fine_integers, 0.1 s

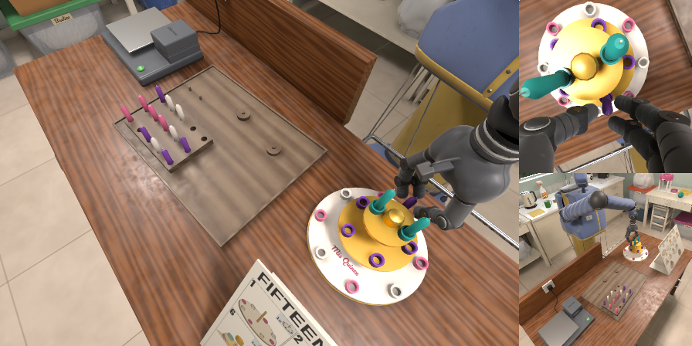R 545 161 151, -1 -3 -100, -37 -93 3, 16, tips 0 -21 177, 15 21 179, -15 14 177. Camera 898 178 594, -26 -43 -86, -85 52 0
54522,16116,15119,30593,-5803,-61,1620,0,-2097,17666,1517,2115,17913,-1517,1432,17695

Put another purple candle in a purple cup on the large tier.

54559,16098,16326,30594,-5805,-59,2277,0,-2370,17693,1517,2329,17883,-1517,2082,17754
